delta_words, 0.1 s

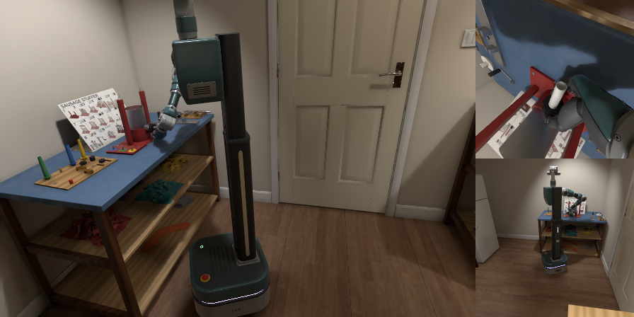R -521 510 1549, -77 -9 64, 10 96 25, 43, tips 14 17 124, 24 75 125, 7 76 125, -10 43 56, -22 42 51. Base. Camera 1349, -3 43 90, 100 7 0

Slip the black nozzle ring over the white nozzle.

R left 1 up 1 away 1 tipleft 1 close 15t501520496i499489498m500491498r500500500l500500500 B500500500
